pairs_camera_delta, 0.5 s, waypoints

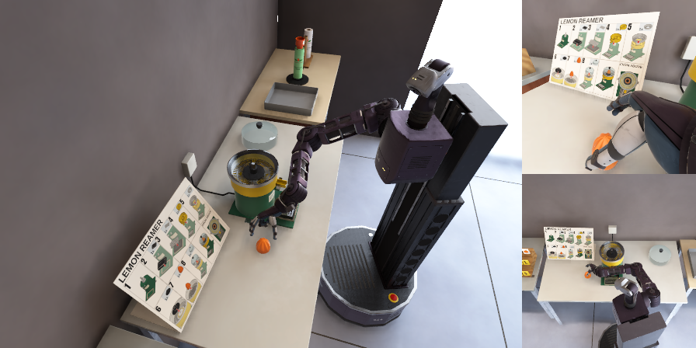R 9 226 1173, -13 98 12, -97 -15 17, 74, tips 13 -4 105, 20 83 105, 6 83 105, -8 34 56, -18 33 50. Base. Camera 1823, -2 -70 -72

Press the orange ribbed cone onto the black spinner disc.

position x=-1 y=+18 z=+19 grip=-1 index index_x=+0 index_y=+0 index_z=+0 middle middle_x=+0 middle_y=+0 middle_z=+0 little little_x=+0 little_y=+0 little_z=+0
